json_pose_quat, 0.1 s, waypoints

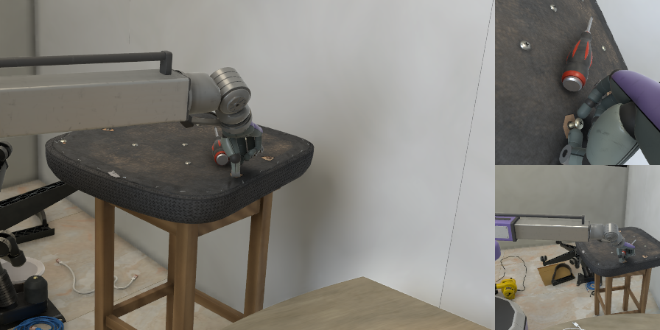R 560 732 204, 18 4 -98, -21 98 0, 3, tips 17 32 104, 18 64 105, 6 36 86, -8 32 78, -18 32 70. Camera 964 -712 783, -24 90 -35, 96 28 7
{"arm": {"position": [0.560, 0.732, 0.204], "rotation": [0.093, -0.106, 0.990, 0.010], "gripper": 0.003, "thumb": [0.017, 0.032, 0.104], "index": [0.018, 0.064, 0.105], "middle": [0.006, 0.036, 0.086], "ring": [-0.008, 0.032, 0.078], "little": [-0.018, 0.032, 0.070]}}

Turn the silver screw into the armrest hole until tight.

{"arm": {"position": [0.559, 0.732, 0.205], "rotation": [0.093, -0.103, 0.990, 0.009], "gripper": 0.000, "thumb": [0.017, 0.037, 0.104], "index": [0.019, 0.058, 0.104], "ring": [-0.009, 0.032, 0.077]}}
